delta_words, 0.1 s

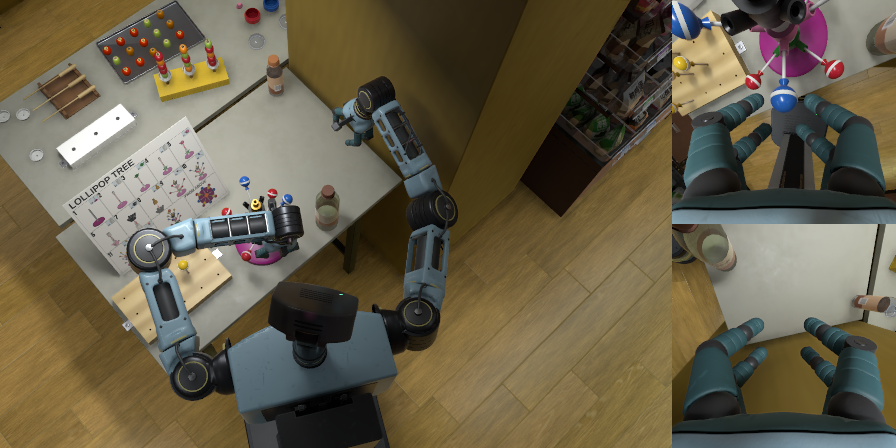R 75 1625 919, -26 96 11, -56 -24 79, 40, tips 18 -28 131, 19 28 131, -19 27 131, -19 -28 131. L -114 1690 616, -20 97 10, 95 17 28, 40, tips 18 28 131, 19 -28 131, -19 -22 130, -19 22 130. Base. Camera 1897, 2 93 37, 100 -3 0

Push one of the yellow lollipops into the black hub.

R away 1 open 1t500499499i500500500m500500500r500500500 L right 6 up 24 near 11 tipaway 0 close 3t500499500i500502500m500496501r500503501 B500500500
